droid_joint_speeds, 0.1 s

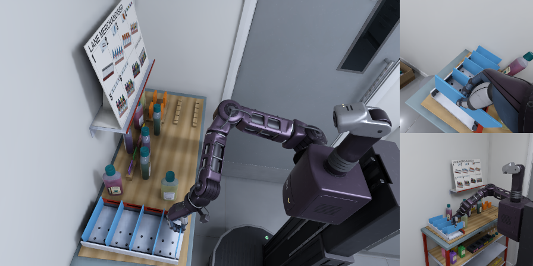R joints 101 5 -111 99 65 -55 106, 470 152 113, -16 27 -95, 98 13 -14, 0, tips 14 27 106, 18 37 99, 4 37 96, -11 60 102, -23 60 92. Torso joints 679. Base. Camera 449 479 954, 1 -68 -73, -98 -14 12

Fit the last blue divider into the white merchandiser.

[-0.15, 0.10, -0.01, 0.06, -0.19, 0.15, 0.07, 1.00, 0.000, 0.000, 0.000, 0.000, 0.000, 0.000, 0.000, 0.000, 0.000, 0.000, 0.000, 0.000, 0.000, 0.000, 0.000, 0.000, 0.000, 0.000, 0.00]
